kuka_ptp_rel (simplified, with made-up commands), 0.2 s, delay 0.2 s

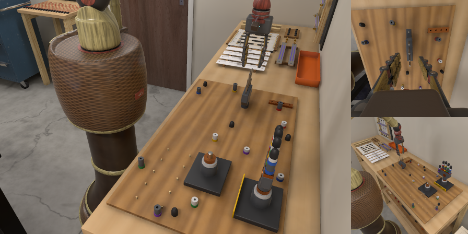R joints -25 24 32 81 0 43 -70, 593 260 233, 0 0 -100, 100 7 0, 48. Torso joints 416. Base. Camera 783 -794 693, -37 72 -58, 89 46 0

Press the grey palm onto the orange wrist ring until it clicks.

PTP_REL {A1 0.07, A2 2.21, A3 0.92, A4 -0.81, A5 0.01, A6 -2.29, A7 -0.08}
